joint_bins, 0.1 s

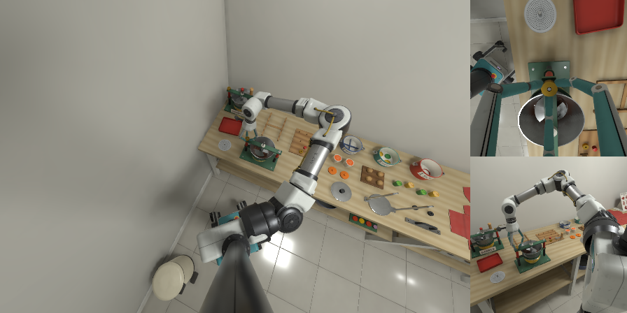R joints -54 130 41 97 -70 68 -70, 516 -269 992, 0 0 -100, 25 -97 0, 23, tips 0 -17 199, 17 9 200, -15 9 199. Torso joints 391. Camera 49 -27 1892, 38 -13 -92, -32 -95 0

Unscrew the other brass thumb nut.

127 127 130 128 127 129 84 12 128 128 128 128 128 128 128 128 128 128
